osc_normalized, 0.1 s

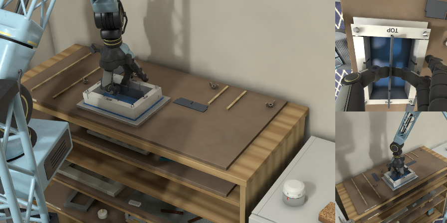R 657 -65 65, 5 1 -100, 94 -34 5, 0, tips 0 -13 157, 30 95 176, 0 7 159, -30 103 173. Camera -851 -687 1010, 80 25 -54, 25 -97 -6

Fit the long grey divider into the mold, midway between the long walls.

[0.000, 0.000, -0.027, 0.000, 0.000, 0.000, 1.00, 0.000, 0.000, 0.000, 0.000, 0.000, 0.000, 0.000, 0.000, 0.000, 0.000, 0.000, 0.000]
